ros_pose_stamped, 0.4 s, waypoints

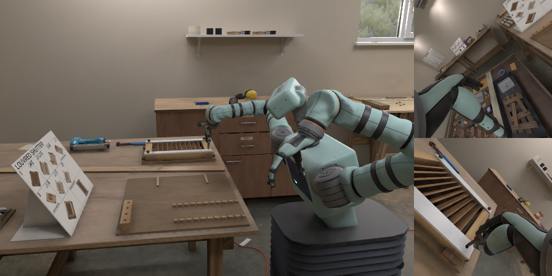R 400 -623 907, 2 -5 -100, 0 -100 5, 7, tips 12 31 104, 20 51 106, 5 48 105. L 343 373 1102, 0 0 -100, -94 -34 0, 81, tips 13 10 103, 18 -89 104, 3 -90 105. Base. Camera 649 1152 1441, -13 -95 -28, -99 13 0
right_pose: {position: {x: 0.4004, y: -0.6233, z: 0.9066}, orientation: {x: 1.000, y: -0.001, z: 0.010, w: 0.024}}
right_gripper: {position: 0.0065}
right_thumb: {thumb_x: 0.0124, thumb_y: 0.0306, thumb_z: 0.1040}
right_index: {index_x: 0.0205, index_y: 0.0512, index_z: 0.1055}
right_middle: {middle_x: 0.0045, middle_y: 0.0481, middle_z: 0.1046}
left_pose: {position: {x: 0.3426, y: 0.3727, z: 1.1022}, orientation: {x: 0.818, y: -0.575, z: 0.000, w: 0.002}}
left_gripper: {position: 0.0806}
left_thumb: {thumb_x: 0.0127, thumb_y: 0.0103, thumb_z: 0.1033}
left_index: {index_x: 0.0178, index_y: -0.0891, index_z: 0.1043}
left_middle: {middle_x: 0.0034, middle_y: -0.0895, middle_z: 0.1052}
base: {forward: 0.0000, left: 0.0000, turn_left: 0.000}

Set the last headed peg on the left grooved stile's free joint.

right_pose: {position: {x: 0.3979, y: -0.6208, z: 0.8975}, orientation: {x: 0.999, y: -0.001, z: 0.016, w: 0.048}}
right_gripper: {position: 0.0000}
right_thumb: {thumb_x: 0.0142, thumb_y: 0.0470, thumb_z: 0.0978}
right_index: {index_x: 0.0179, index_y: 0.0390, index_z: 0.1011}
right_middle: {middle_x: 0.0046, middle_y: 0.0428, middle_z: 0.1024}
left_pose: {position: {x: 0.3425, y: 0.3728, z: 1.1022}, orientation: {x: 0.818, y: -0.575, z: 0.001, w: 0.002}}
base: {forward: 0.0001, left: 0.0001, turn_left: 0.000}
